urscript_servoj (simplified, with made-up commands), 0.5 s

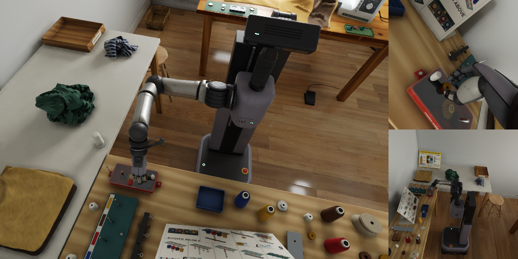R joints 113 100 77 108 -92 -63 1, 434 -406 842, -1 -1 -100, 99 12 -1, 17, tips 12 28 102, 20 58 105, 5 58 105, -8 34 53. Torso joints 610. Base. Camera 760 -202 1728, -55 -3 -83, -14 99 6
servoj([1.9641, 1.7469, 1.3436, 1.8780, -1.6048, -1.1061, 0.0194])
rq_move(200)
set_thumb([0.012, 0.028, 0.102])
set_index([0.020, 0.058, 0.105])
set_middle([0.005, 0.058, 0.105])
set_ring([-0.008, 0.034, 0.053])
set_torso([0.610])
set_base([0.000, 0.000, 0.0000])

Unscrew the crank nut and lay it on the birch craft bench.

servoj([1.9682, 1.7327, 1.3179, 1.8010, -1.4489, -1.0976, -0.2560])
rq_move(194)
set_thumb([0.012, 0.022, 0.104])
set_index([0.020, 0.050, 0.105])
set_ring([-0.008, 0.034, 0.055])
set_base([0.000, 0.000, -0.0002])
